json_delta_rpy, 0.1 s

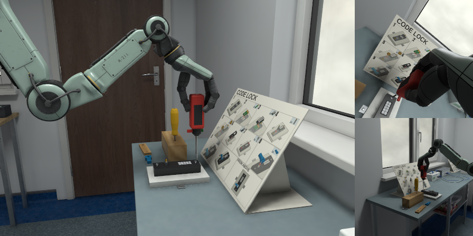R 650 -108 235, 1 0 -100, 93 -36 1, 35, tips 20 29 148, 28 83 150, 5 83 150, -16 76 146. Base. Camera 193 -800 398, 47 85 -24, 87 -49 -1

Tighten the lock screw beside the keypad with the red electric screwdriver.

{"arm": {"position": {"x": 0.0, "y": 0.0, "z": 4.0}, "grip": 0.18}}
